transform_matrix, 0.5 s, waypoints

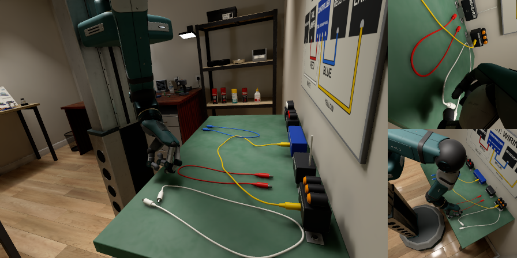R 361 -214 32, 1 -52 -86, 100 2 0, 11, tips 17 29 107, 17 66 108, 6 44 74. Base. Camera 716 -506 298, -58 75 -33, 81 57 -12
matrix: -0.013 1.000 0.013 0.361 0.855 0.018 -0.518 -0.214 -0.518 0.005 -0.855 0.032; gripper: 0.011; thumb: 0.017 0.029 0.107; index: 0.017 0.066 0.108; middle: 0.006 0.044 0.074
base: 0.000 0.000 0.000

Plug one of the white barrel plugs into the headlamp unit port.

matrix: 0.084 0.996 -0.036 0.377 0.891 -0.091 -0.444 -0.242 -0.446 0.005 -0.895 0.033; thumb: 0.018 0.029 0.107; middle: 0.006 0.044 0.075
